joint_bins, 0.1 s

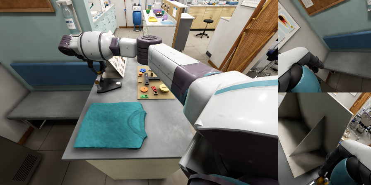R joints 104 34 -85 69 57 -115 132, 851 -345 114, 0 0 -100, -22 -97 0, 19, tips 21 35 153, 34 74 155, 9 74 155. L joints 107 39 -45 106 61 -111 49, 721 174 467, 1 0 -100, -100 0 -1, 119, tips 22 14 152, 30 -130 154, 6 -130 154. Torso joints 484. Base. Head -47 45. Camera 169 -59 570, 48 -51 -71, -73 -68 0

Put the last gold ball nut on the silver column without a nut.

130 128 124 129 131 130 128 42 128 127 128 128 129 128 128 129 128 127 128 128 128 128 128 128 255 128 128 128 128 128 128 128 128 128 129 128 128 128 128 128
